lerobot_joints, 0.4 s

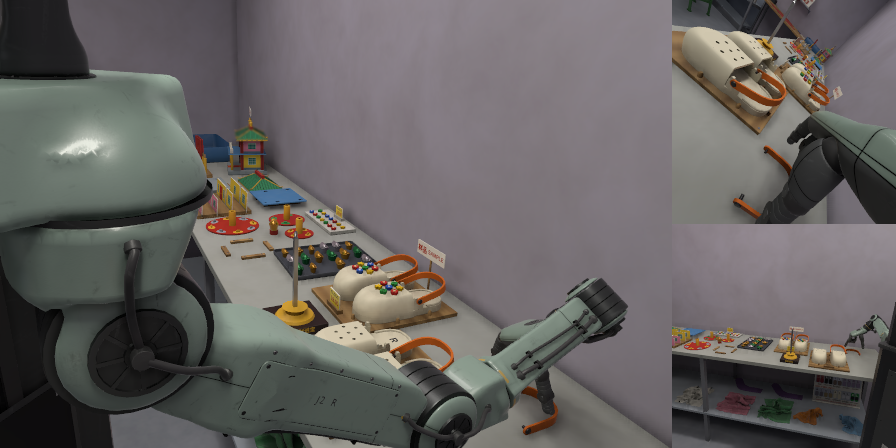R joints -52 51 56 36 -95 -79, 417 628 71, 9 9 -99, -71 70 0, 83, tips 19 -14 147, 20 125 148, 8 52 90, -14 48 79. Torso joints 542. Base. Camera 358 -283 667, -32 89 -33, 94 35 4
{"j1.pos": -52.0, "j2.pos": 51.4, "j3.pos": 56.4, "j4.pos": 36.1, "j5.pos": -94.6, "j6.pos": -78.6, "grip.pos": 72, "thumb_x.pos": 19.0, "thumb_y.pos": -13.5, "thumb_z.pos": 147.2, "index_x.pos": 19.8, "index_y.pos": 124.7, "index_z.pos": 148.2, "middle_x.pos": 8.2, "middle_y.pos": 52.3, "middle_z.pos": 89.8, "ring_x.pos": -13.8, "ring_y.pos": 48.2, "ring_z.pos": 79.4, "t1.pos": 542.5, "forward.pos": 0.0, "left.pos": 0.0, "turn_left.pos": 0.0}

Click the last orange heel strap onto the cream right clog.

{"j1.pos": -52.2, "j2.pos": 50.0, "j3.pos": 54.8, "j4.pos": 35.8, "j5.pos": -91.7, "j6.pos": -80.5, "grip.pos": 72, "thumb_x.pos": 19.1, "thumb_y.pos": -13.6, "thumb_z.pos": 147.2, "index_x.pos": 19.4, "index_y.pos": 125.5, "index_z.pos": 148.1, "middle_x.pos": 8.2, "middle_y.pos": 52.3, "middle_z.pos": 89.9, "ring_x.pos": -13.8, "ring_y.pos": 48.2, "ring_z.pos": 79.5, "t1.pos": 542.5, "forward.pos": 0.0, "left.pos": 0.0, "turn_left.pos": 0.0}
